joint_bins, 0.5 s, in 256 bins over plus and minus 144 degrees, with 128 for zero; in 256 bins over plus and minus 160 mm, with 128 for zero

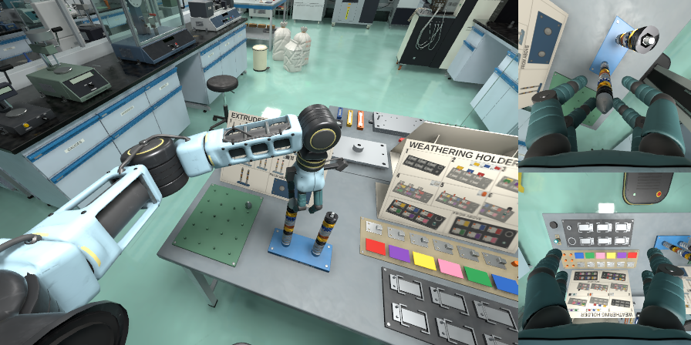R joints 17 112 2 108 -63 101 107, 359 -427 432, 0 0 -100, 0 100 0, 112, tips 19 -66 131, 19 66 131, -19 66 131, -19 -66 131. L joints 75 18 -73 89 75 -101 97, 476 28 243, 0 0 -100, -87 -50 0, 46, tips 19 31 131, 19 -31 131, -19 -18 132, -19 18 132. Torso joints 773. Base. Head 19 46. Camera 130 23 687, 66 23 -72, 32 -95 0

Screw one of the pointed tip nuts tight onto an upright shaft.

128 128 128 128 128 128 128 255 128 128 128 128 128 128 128 128 128 128 128 128 129 131 125 133 130 129 75 103 128 128 128 128 128 128 128 128 128 128 128 128 128 128 128 128 128 128
